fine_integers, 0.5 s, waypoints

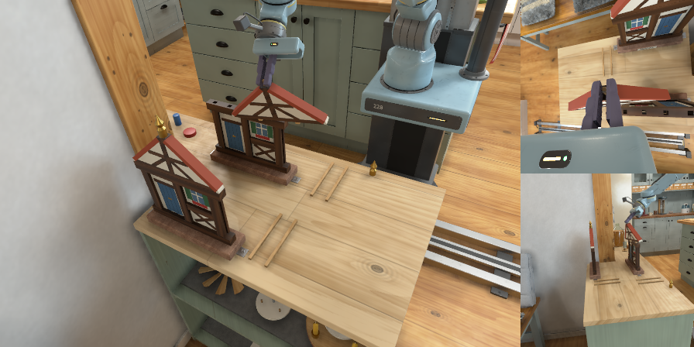R 626 -193 340, 71 16 -69, 11 -99 -11, 7. Base. Camera 1226 212 716, -60 -44 -67, -52 85 -9
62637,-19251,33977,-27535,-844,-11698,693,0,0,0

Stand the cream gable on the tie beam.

57158,-29003,35036,-27930,-70,-13620,474,0,0,0
